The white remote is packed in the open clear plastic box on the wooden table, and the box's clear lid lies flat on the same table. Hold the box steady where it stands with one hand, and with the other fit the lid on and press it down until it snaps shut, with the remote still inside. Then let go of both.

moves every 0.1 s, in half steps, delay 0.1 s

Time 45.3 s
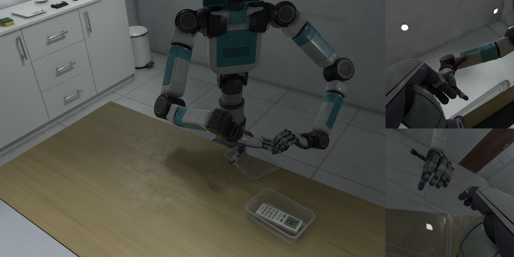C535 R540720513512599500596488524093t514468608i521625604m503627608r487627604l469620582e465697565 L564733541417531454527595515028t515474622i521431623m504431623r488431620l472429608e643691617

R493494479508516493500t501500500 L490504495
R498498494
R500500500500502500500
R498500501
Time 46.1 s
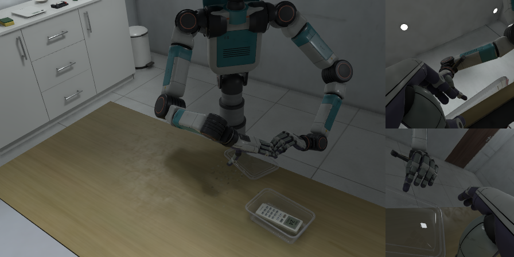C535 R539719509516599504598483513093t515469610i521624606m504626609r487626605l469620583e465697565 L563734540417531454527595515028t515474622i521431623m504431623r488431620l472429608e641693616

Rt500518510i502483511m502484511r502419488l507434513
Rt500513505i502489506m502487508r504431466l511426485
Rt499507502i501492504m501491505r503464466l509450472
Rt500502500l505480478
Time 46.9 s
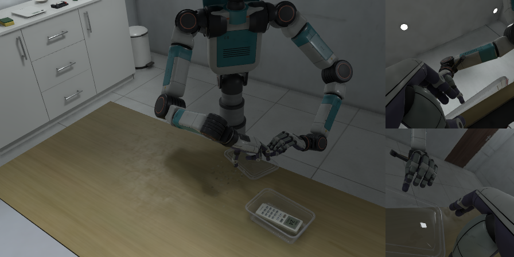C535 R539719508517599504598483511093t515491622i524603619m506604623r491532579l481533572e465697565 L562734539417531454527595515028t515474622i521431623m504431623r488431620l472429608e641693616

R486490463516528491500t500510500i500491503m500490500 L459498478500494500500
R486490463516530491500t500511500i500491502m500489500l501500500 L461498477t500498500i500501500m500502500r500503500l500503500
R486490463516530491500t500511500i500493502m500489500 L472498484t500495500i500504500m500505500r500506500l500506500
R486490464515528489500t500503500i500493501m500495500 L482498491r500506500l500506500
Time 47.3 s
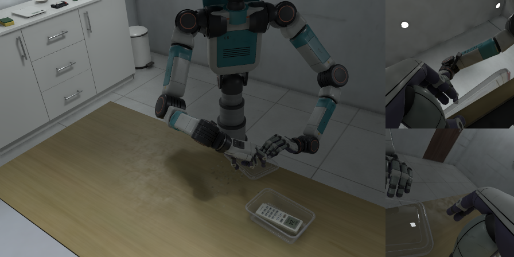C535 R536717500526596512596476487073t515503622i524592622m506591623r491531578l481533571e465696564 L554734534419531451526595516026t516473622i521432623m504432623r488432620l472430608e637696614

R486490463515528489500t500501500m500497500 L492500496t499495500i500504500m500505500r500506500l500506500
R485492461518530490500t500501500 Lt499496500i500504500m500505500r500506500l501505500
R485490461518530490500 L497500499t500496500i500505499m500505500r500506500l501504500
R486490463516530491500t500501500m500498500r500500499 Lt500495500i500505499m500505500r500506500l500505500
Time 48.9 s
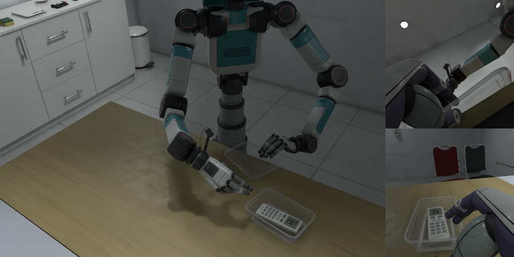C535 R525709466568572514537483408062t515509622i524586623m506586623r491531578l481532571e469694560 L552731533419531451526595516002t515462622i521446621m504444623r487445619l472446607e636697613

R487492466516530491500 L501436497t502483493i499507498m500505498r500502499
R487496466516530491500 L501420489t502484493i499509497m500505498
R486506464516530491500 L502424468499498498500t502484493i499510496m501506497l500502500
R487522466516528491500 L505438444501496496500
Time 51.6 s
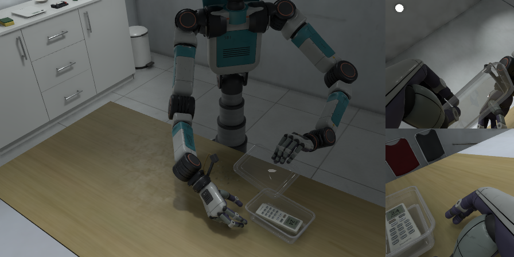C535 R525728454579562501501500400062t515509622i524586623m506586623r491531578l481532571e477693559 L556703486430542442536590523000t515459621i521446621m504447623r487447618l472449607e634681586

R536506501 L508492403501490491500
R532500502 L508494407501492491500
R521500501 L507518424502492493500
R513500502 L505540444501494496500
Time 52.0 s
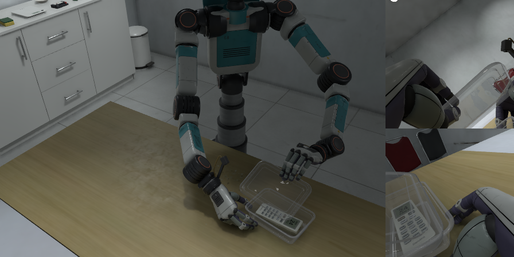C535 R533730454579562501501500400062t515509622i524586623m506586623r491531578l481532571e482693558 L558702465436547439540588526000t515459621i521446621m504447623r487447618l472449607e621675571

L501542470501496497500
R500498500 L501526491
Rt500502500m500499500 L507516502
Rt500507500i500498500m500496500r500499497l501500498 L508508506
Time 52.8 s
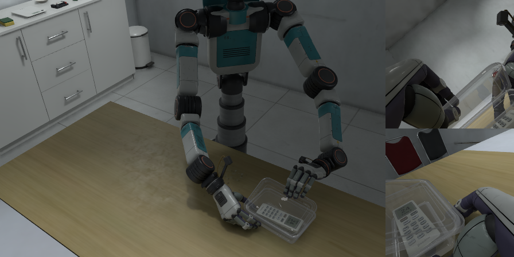C535 R534730454579562501501500400059t515511622i524586623m506584623r491531577l482532570e483693558 L561712458440550438542586529000t515459622i521446621m504447623r487447618l472449606e608676565

L504514505t500494498i500504499m500502499
Rm500501500l501500501 Lt500500499i500499500m500499500
Lt500500499r500499500l500499500
Lt500500499i500499500m500499500r500498500l500498500
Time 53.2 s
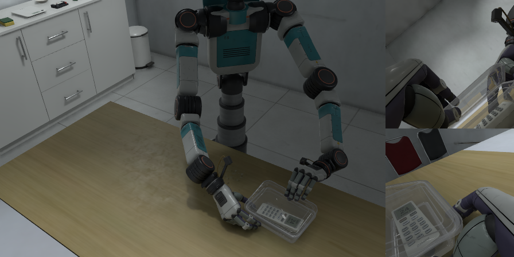C535 R534730454579562501501500400062t515509622i524586623m506585623r491532578l481533570e483693558 L562715459440552439543585530000t515461622i521445621m504446623r487447618l472449606e608677566

Li500499500m500499500
Lt500501500i500498501m500497500r500497500l500497501
Lt500505500i500494501m500493500r500494500l499494501
Lt500506500i500493501r500493501l500493501
Lt500504500l501492501
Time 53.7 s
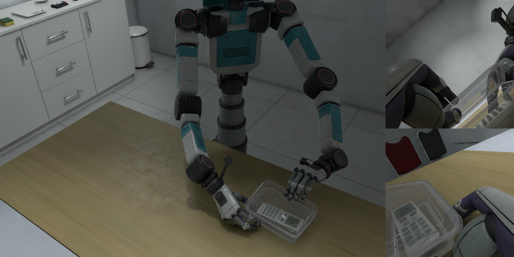C535 R534730454579562501501500400062t515509622i524586623m506586623r491532578l482532571e483693558 L562715459441552439543585530007t515463622i521441622m504442623r487443618l472445607e608677566

Li500499500l500494500
L503498503r500499500l500496500
L507498508
L510500511l500499500
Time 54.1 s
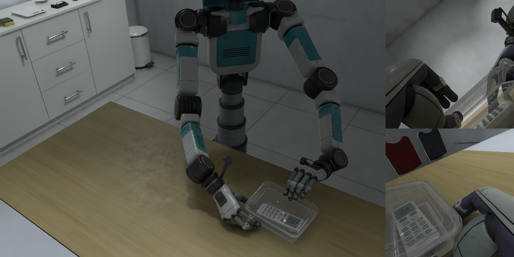C535 R534730454579562501501500400062t515509622i524586623m506586623r491532578l482532571e483693558 L562715459440552439543585530014t515467622i521438623m504438623r487438619l472436608e608677566

L510500511
L511500513
L513500515
L516498516
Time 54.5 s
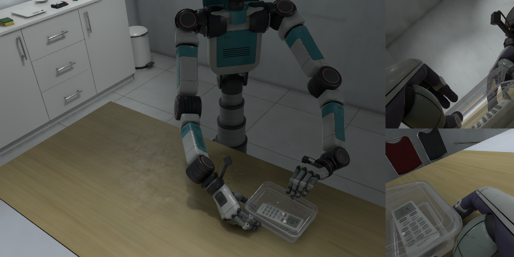C535 R534730454579562501501500400062t515509622i524586623m506586623r491532578l482532571e483693558 L564715462441552439543585530014t515467622i521438622m504438623r487438619l472435608e613678568

L516494516
L510494511
L504496505
hold
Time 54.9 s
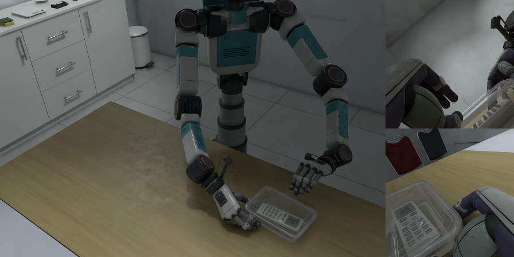C535 R534730454579562501501500400062t515509622i524586623m506586623r491532578l482532571e483693558 L567714465441552439543585530014t515467622i521438622m504438623r487438619l472435608e619678572

hold
L497478499509492495500t500499500i500498500m500501500l500504500
R501498502500498500500 L495460497520486489500t500496500i500502500m500505500r500504500l500510499
R501498502498496501500 L492464494521484487500t500495500l500510499
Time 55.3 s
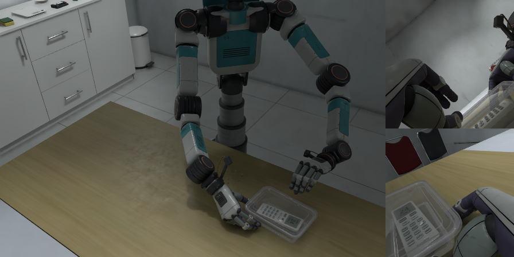C535 R534730454579562502502501400062t515509622i524586623m506586623r491532578l482532571e483693558 L567711464444557439544582536014t515467622i521437623m504439623r487438619l472438608e622677573

R500498500 L483480487521484487500m500505500r500504500
R499500498500498500500 L474492479522484489500t500496501i500503500m500505500r500504500
R502498499 L472500473522484489500t500497500i500504499m500505500r500504500
R503498501500498500500 L469504470522484489500t500496500i500505499m500504500r500505500
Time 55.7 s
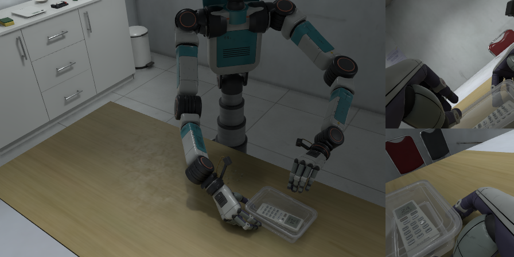C535 R534730454578562503504500400062t515509622i524586623m506586623r491532578l482532571e483692557 L564709461458571444545570555003t515462622i521441622m504446623r487444619l472446607e627670572

L467504469522484489500t500495500r500504500
L467506471522484489500i500503499
Rt500501500m500498500 L471508469521484487500t500499500i500501500
Rt500503500i500497500m500497500 L475524475517486488500t500496498i500502499m500502499
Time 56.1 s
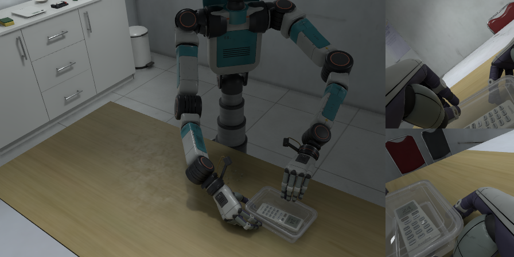C535 R535730454578562504505500400062t515509622i524586623m506586623r491532578l482532571e483692557 L558710455469582451543558569000t515457622i521445621m504449623r487448619l472446607e620660563

Rt500504500m500496500 L479538480514488491500t501493497i500503499
R503500501t500504500i500497500m500495500 L488536489t501493497
Rt500502500i500497500m500495500 L497524497t500497499i500502500
Rt500498500i500497500m500495500 L501522502502500499500
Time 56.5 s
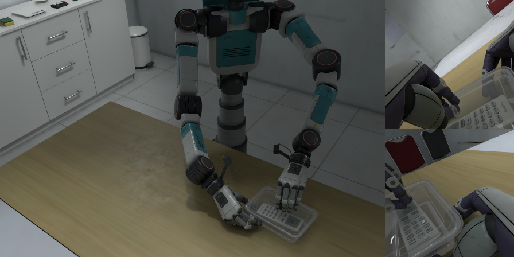C535 R535730454578562503504500400055t515512622i524584623m506580623r491532578l482532571e483692557 L554718451478588458541547578000t515455621i521445621m503449623r487448619l472446607e608656556

Rt500502500i500499500m500499500r500499499 L501524502t500498499i499504499
Rt501507499i500497500m500499499r500499496l501499497 L501530502t500498499m501502499
L503538503i499506498
Rt501507499i500494500m500497499r500499496l502499496 L501548504
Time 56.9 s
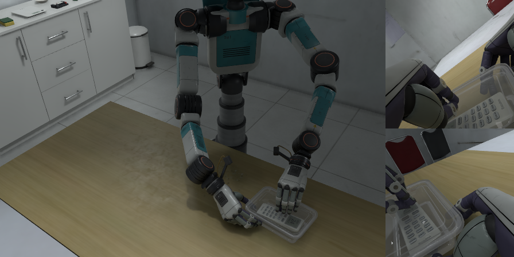C535 R535730454578562503504500400051t515514622i523585623m506577622r492531576l482532569e483692557 L554719451478588458540548578000t516451619i521442622m504449623r487448619l472446607e607657556

Rt501505500r500499496l502499496 L501554504
Rt501504500i500492500m500498500r500499496l502500496 L502556506
Rr500499496l501499496 L501556504
Rr500499496l501500497 L501556504506500498500
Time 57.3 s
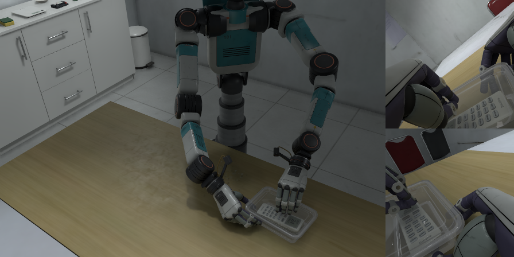C535 R535729455578562503504500400049t515516622i523585623m506575622r492530572l483531564e483692557 L554720451477587456540549577000t516450618i521442622m504448622r487448619l472446607e606660557

Rt501503499i500495500 L501554504
R499500496t500501500i500498500r500500501l500500501 L501538504
R496500495t500499500i500501500r500501502l500500502 L501518504
Rm500501500 L499492503t500505502i500504499m500499501r500497500l500497500
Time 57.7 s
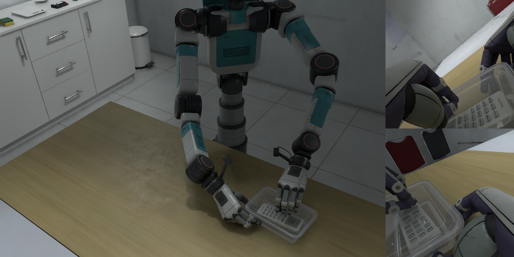C535 R535729455578562503504500400049t514516622i523585623m506575622r492529570l483530561e483692557 L554719451478587456540549577000t516450619i521442622m504449622r487448619l472446607e607660557

Rt500499500i500502500m500502500 L499472503t500513503i500498501m500493501r500493500l500493501
Rt500499500i500502500m500502500 L499470503t500516502i500494501m500491500r500489501l499489501
Rt500497500i500504500m500504500 L501484502t500513501m500490500r500493500l501494500
Rt500496500m500507500r500500502l500501502 Lm500493500r500494500l502498500
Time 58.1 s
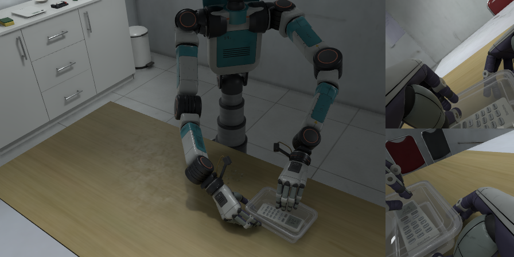C535 R534729454578562504505500400052t514514622i523586623m506576622r492530572l483530563e483692557 L554716451478588458541547578005t515462621i521440622m504443623r487441620l472439608e609654556

Rt501496500i500501500m500508501r499501503l499501504 Ll501497500
Rt501497500i501498500m500506501l499501505
Ri501497500r500501503l500501505 Ll499496500
R501502502m500502500r500500502l500501502 Ll499497500
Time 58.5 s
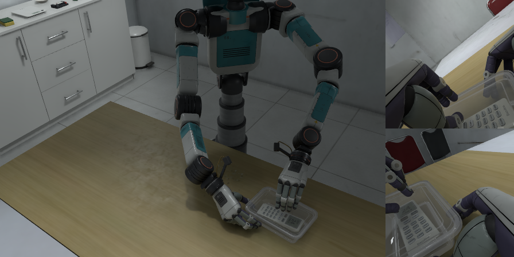C535 R534729454578562503505500400062t515509622i524588623m506585623r491531575l482531567e483692557 L554715451478588458541547578018t515469622i521437623m504436623r487436620l473434608e609654556

Rr500500502l500501502 L499498503
R501500502l500501502
hold
hold
R487500500t500496500i500504500m500503500l500500501 L506484513492500509500t500504500i500496500m500497500r500496500l500496500
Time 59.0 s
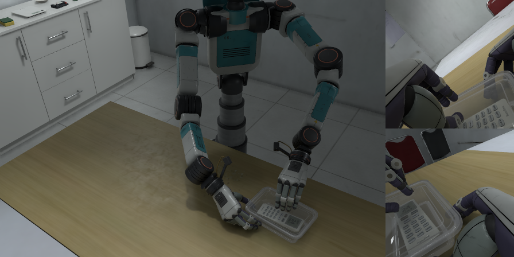C535 R534730454578562503505500400062t515509622i524586623m506587623r491531578l482532570e483692557 L554715451478588458541547578018t515469622i521437623m504436623r487435620l472432608e609653556

R475498500t500493500i500506499m500506500 L516466522482500516500t500506500i500493500m500494500r500494500
R458490499 L530460526477500520500
R446480501t500497500 L531460530477500520500
R442468498 L533468536479500519500
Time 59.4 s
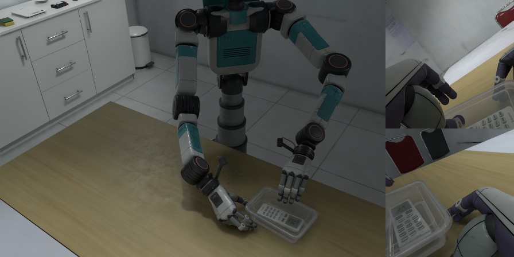C535 R529729454578562504505500400073t515503622i524592622m506591623r491531578l482532570e480692557 L557709455470581450536559573028t515474622i521431623m504431623r487430620l472428608e619664564

R451458497 L538474540479500519500
R460448498 L544476545477500520500
R464444499 L545478548477500520500
R466442498 L544480551477500520500
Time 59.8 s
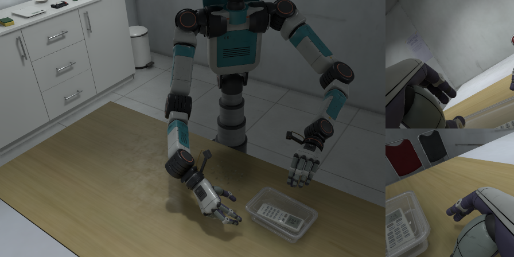C535 R519722453578562503504500400075t515502622i524592622m506592623r491531578l482532570e473692558 L563703462460569439527572564030t515475621i521430623m504430623r487430620l472428608e627680579

R470444499 L543482549478500518500
R484464501 L529490531487500511500
L509496510
hold
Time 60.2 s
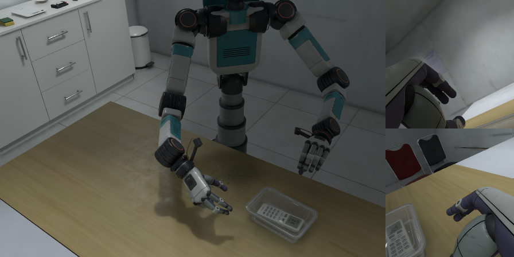C535 R512710453578562503504500400075t515502622i524592622m506592623r491531578l482532570e468690557 L572698472452552429517584551030t515475621i521430623m504430623r487430620l472428608e630691592

hold
hold
hold
hold
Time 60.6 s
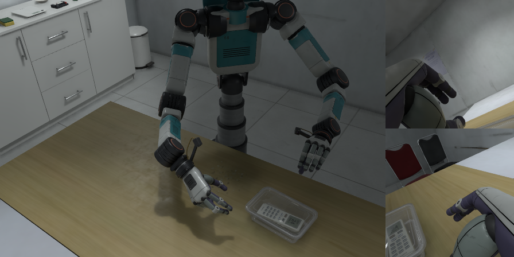C535 R512710453578562503505500400075t515502622i524592622m506592623r491531578l482532570e468690557 L572698472452552429516585551030t515475621i521430623m504430623r487430620l472428608e629691592

hold
hold
hold
hold
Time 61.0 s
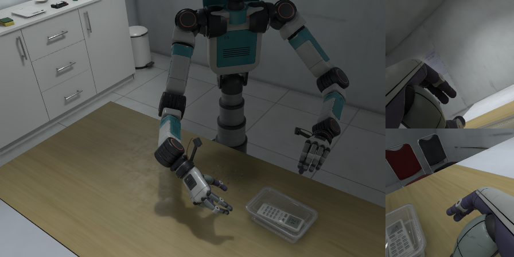C535 R512710453578562503505500400075t515502622i524592622m506592623r491531578l482532570e468690557 L572698472452552429516585551030t515475621i521430623m504430623r487430620l472428608e629691592

hold
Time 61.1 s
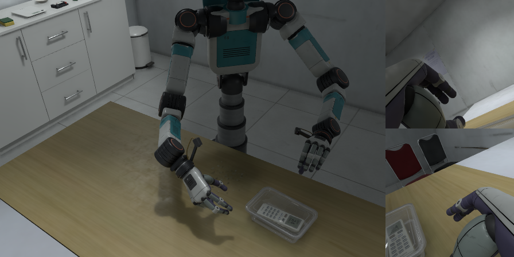C535 R512710453578562503505500400075t515502622i524592622m506592623r491531578l482532570e468690557 L572698472452552429516585551030t515475622i521430623m504430623r487430620l472428608e629691592

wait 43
L501498502
R500498500
R502500499
hold
hold
R500498500
hold
hold
hold
hold
hold
hold
hold
hold
hold
hold
hold
hold
hold
R498500501 L498500501
R496500501 L497500499
R496498501
hold
hold
L501498502
hold
hold
hold
hold
hold
hold
hold
hold
hold
hold
hold
hold
hold
hold
hold
R501498502
hold
hold
hold
hold
R502498499
hold
R499498503 L498498501
hold
R498500501
hold
hold
hold
hold
hold
hold
hold
hold
L501498502
R500500500
R498500501
R498498501 L498498501
hold
hold
hold
R503498501
hold
hold
hold
hold
hold
hold
hold
hold
hold
hold
L501498502
R500500500
R502500499
hold
hold
hold
hold
hold
hold
hold
hold
hold
hold
hold
hold
hold
hold
hold
hold
R496500501 L496500499
hold
hold
R500498500
done
